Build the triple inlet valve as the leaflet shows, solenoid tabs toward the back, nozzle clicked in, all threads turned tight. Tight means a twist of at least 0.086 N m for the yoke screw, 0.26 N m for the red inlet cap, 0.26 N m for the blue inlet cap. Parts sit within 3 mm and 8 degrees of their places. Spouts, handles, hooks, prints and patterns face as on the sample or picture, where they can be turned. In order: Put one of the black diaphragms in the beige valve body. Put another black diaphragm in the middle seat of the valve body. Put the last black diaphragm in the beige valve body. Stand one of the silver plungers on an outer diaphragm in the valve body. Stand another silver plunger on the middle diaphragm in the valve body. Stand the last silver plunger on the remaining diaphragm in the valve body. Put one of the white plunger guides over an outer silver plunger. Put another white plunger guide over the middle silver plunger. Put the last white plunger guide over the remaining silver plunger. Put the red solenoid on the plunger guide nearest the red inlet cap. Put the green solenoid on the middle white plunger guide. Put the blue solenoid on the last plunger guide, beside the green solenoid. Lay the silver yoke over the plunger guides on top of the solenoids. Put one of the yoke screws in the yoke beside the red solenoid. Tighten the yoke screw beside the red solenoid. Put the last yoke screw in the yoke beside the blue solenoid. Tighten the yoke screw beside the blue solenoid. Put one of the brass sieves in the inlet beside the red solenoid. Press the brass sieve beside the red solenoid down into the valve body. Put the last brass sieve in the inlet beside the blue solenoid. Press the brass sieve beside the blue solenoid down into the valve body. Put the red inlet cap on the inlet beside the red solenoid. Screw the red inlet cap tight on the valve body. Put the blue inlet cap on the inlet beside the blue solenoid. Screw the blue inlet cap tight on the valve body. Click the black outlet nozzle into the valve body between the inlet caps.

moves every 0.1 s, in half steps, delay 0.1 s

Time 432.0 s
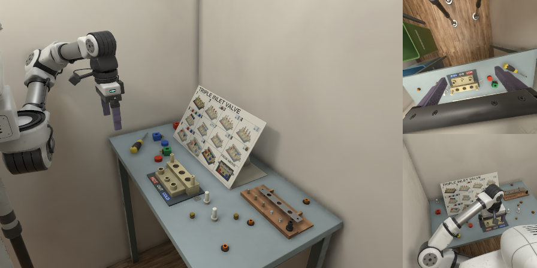C528 R430598456499600500449500586110e360568504

hold
R500490500
R500476500
R500458500
R500442500
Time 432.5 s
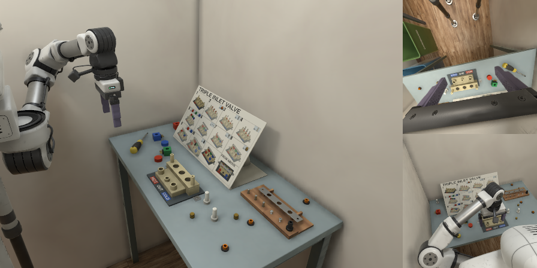C528 R430595456500600500449500586110e361567504

R500442500e519484495
R500454500
R500472500
hold
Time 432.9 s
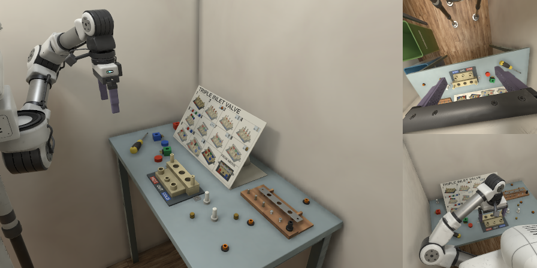C528 R430584456500600500449500586110e364564503

hold
hold
R500500500
Re515514509
Re526522515
